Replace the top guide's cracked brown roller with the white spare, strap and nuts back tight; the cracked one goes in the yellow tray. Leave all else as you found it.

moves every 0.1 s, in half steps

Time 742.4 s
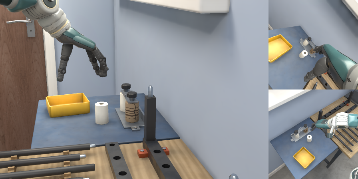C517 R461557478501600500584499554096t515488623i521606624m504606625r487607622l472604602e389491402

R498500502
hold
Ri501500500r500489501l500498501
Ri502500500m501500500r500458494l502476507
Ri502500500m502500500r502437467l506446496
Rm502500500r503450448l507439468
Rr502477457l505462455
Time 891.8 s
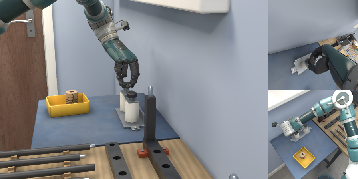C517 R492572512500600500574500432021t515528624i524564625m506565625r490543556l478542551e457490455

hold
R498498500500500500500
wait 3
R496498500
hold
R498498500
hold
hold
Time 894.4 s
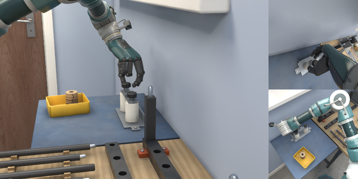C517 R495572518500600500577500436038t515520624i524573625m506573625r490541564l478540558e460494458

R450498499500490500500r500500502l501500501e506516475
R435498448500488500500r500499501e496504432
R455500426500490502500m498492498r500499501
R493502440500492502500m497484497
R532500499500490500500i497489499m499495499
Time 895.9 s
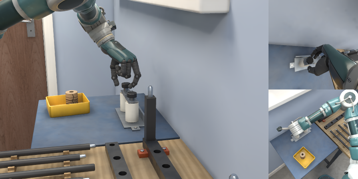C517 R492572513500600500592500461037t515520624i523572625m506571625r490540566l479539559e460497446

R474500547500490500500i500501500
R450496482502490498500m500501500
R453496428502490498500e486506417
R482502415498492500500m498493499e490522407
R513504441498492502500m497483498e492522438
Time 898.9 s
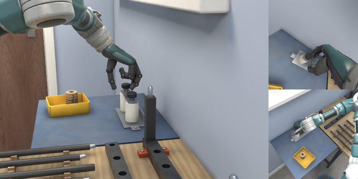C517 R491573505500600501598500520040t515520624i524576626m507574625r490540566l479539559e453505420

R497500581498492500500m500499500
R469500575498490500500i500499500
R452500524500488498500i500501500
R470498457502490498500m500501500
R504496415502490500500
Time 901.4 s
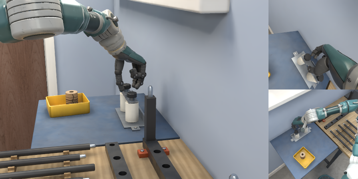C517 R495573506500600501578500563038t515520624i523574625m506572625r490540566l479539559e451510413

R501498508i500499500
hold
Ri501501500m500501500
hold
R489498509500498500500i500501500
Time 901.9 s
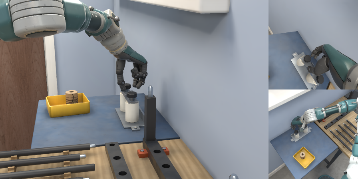C517 R495573507500600501578500563038t515520624i524573625m506573625r490540566l479539559e451509414

R462498542498494500500
R439498556498490500500e515482533
R438500524500490500500
R463500473502490500500
R517498438502490500500
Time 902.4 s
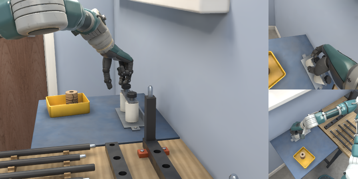C517 R484573512500600501571499570042t515520624i524573625m508580626r490540566l479539559e452508415

R557500437500490500500
R568502470498492500500m497487498
R541504510498492500500i497493500m498484498
R480500550498490500500i497490499m500496499
R437498556498490498500i499497500m500501500e515480531
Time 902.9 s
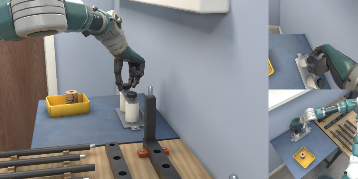C517 R491573512500600500564500577037t515520624i523572625m506571625r490540566l479539559e451509414

R433496518500490498500i499500500e497506492
R467498469500490500500i501501500
R527498441502490500500
R568502448500490500500
R576504479498492500500i500501500m496490498
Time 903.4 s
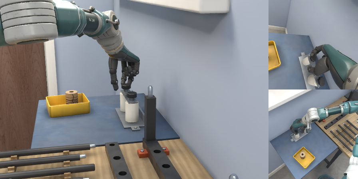C517 R490573508500600501554499584046t515520624i529578626m509583627r490540566l479539559e449513410

R553506509498492500500m496483497
R505506528500480500500i495492500m498493499
R469502531500474498500t500501500i498498500m499499500
R472504521500482498500t501507500i500495500m500496501
Rt501511500i500490500m500491501
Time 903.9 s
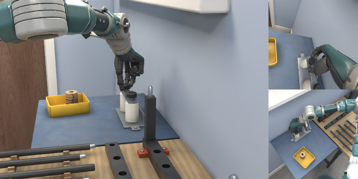C517 R492574511500600500542500591034t514522624i523571625m506569625r490540566l479539559e452511414

R496502500t501512500i501489500m500494500
Rt501504499i500499499m500499499r500500499
Rt501513495i499497497m500494496r500500497l500500498
Rt503525490i498491496m499488494
Rt502518494i499492498m499490496r500500497l501500497
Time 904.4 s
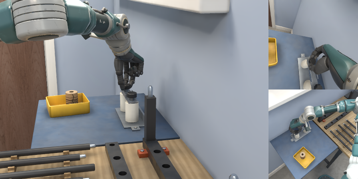C517 R491574512500600500542500591021t515530623i523565624m506567624r490540564l479540557e452511414

Rt502519494i499490498m500487496r500500497
Rt502522492i499489497m500486495r500500497l501500498
Rt502519494i499491498m500487496r500500497l500500498
Rr500500497l500500498
Rt502520493l500500498
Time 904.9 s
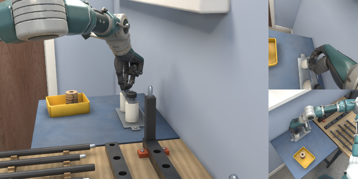C517 R491574512500600500542500591021t515530624i524564625m506566625r490540559l479540554e452511414

Rr500501497l500501498
R498500500500514500500
R498500500500532500500
R498500500498542500500t502521493i498491497r499501499l500501499
R498500500498546500500t504524491i498490496m499485494
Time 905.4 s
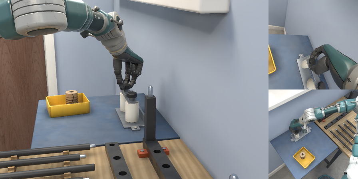C517 R491574512500600500561500579021t512530623i524563625m506567625r490541557l478541552e452508415

R500500500498546500500t506528489i498488496m499483493r500501499l500501499
R500500500500546500500t509530488m499482492r500502499
R500500500500538498500
R498500500500488500500t512530487
Ri497490496
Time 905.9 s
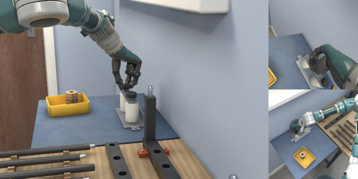C517 R491574512500600501572500569019t511530623i525562624m506567625r490543556l478542551e452505418

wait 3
Rt507519494i498493498m500489496
R498498500t501503500i500499500m500498500
Rt500499500i500501500m500501500
Rt500499500i500501500m500501500
Rt501499500i500502500m500502500
Rt501498500i500503500m500502500
Rt502492500i500508500m500506500r500499502l500499502
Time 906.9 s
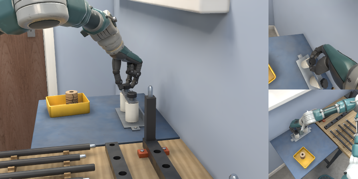C517 R491574512499600500572500569026t511527624i525566625m506570626r490543556l478542551e452505417

Rt503493500i499509500m500504499r500499504l501498503
Ri499505501m500502500r500497505l501498506
Rt502498501r500499506
Rl500500503
R498496500r500500504l500500502
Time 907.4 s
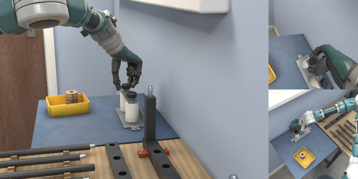C517 R491574512499600500572500569039t514520624i524573626m506574625r490541563l479540557e452505417

R498488500t501496500i500505500m500504500r500500502l500500502
R496470500t501495500i500506500m500506500r500500502
R494450499r500500501
R486430497e487490485
R474418496e482488482
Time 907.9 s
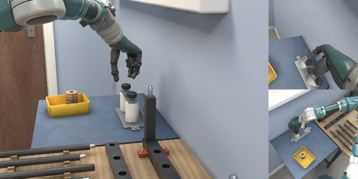C517 R490564512500600501572500569049t515515625i524579626m506579626r490540566l479540559e450503416

R457416492498498500500t500499500e480488482
R441422489
R426436485
R418454481
R416474481
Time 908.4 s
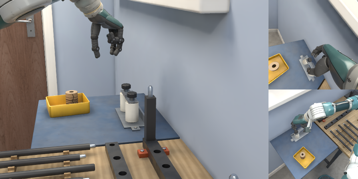C517 R475546508500600500572500570050t515514625i524579626m506580626r490540566l479540559e443500409

R426494485
R447514491
R469520495
R486514497
R494504501
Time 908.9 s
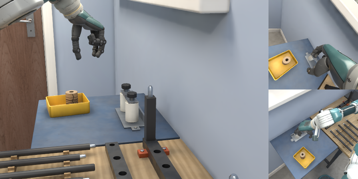C517 R463548506499600500572500570050t515514625i524579626m506580626r490540566l479540559e441502405

hold
hold
hold
hold
hold
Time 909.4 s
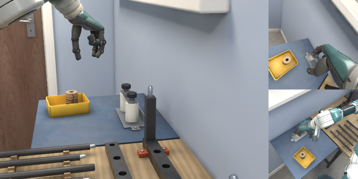C517 R463548506499600500572500570050t515514625i524579626m506580626r490540566l479540559e441502406

hold
hold
hold
hold
hold
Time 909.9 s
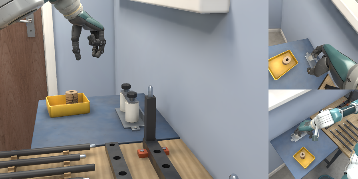C517 R463548506499600500572501570050t515514625i524579626m506580626r490540566l479540559e441502406

done
